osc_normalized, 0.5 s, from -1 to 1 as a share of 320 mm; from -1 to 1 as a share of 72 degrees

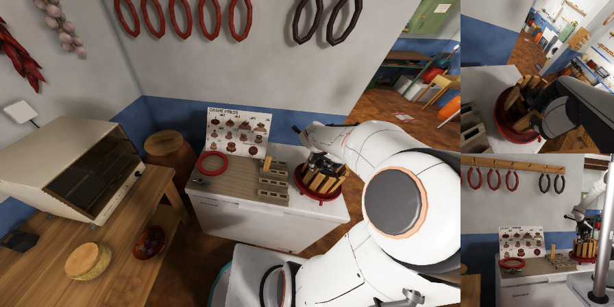R 560 -136 1052, 3 -2 -100, 51 -86 3, 8, tips 21 52 176, 33 82 178, 9 82 177, -15 61 80, -31 59 73. Base. Head 12 46. Camera 20 173 1637, 68 14 -72, 20 -98 0

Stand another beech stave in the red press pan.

[0.009, 0.004, -0.032, -0.003, 0.014, 0.014, 1.00, 0.000, -0.003, 0.003, 0.000, 0.000, 0.000, 0.000, 0.000, 0.000, 0.000, 0.000, 0.000, 0.000, 0.000, 0.000, 0.000, 0.000, 0.000, 0.000, 0.000]
